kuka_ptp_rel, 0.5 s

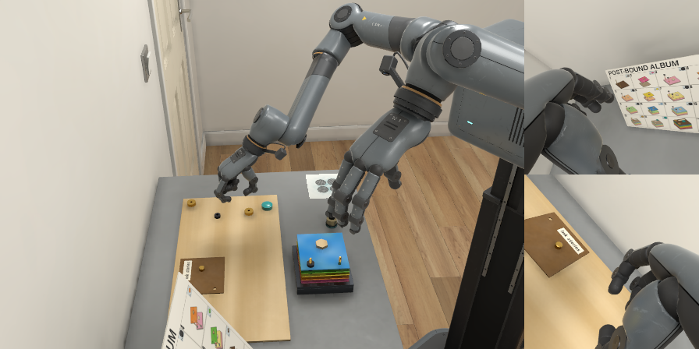R joints -17 87 -21 111 31 -34 71, 470 -486 978, -1 2 -100, 95 -32 -1, 20, tips 17 21 108, 26 72 109, 6 44 75, -13 40 66. L joints 98 57 -64 86 -102 85 -129, 604 59 1367, 0 0 -100, -100 0 0, 96, tips 17 13 122, 29 -106 123, 6 -107 125, -18 -107 121. Torso joints 818. Base. Camera 1103 476 1858, -49 -66 -58, -79 61 -3

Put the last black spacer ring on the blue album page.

R: PTP_REL {A1 11.00, A2 -11.52, A3 -9.32, A4 -22.75, A5 4.95, A6 7.50, A7 -11.67}
R: GRIP(20.9)
L: PTP_REL {A1 -0.06, A2 0.14, A3 0.03, A4 0.15, A5 0.02, A6 -0.03, A7 0.03}
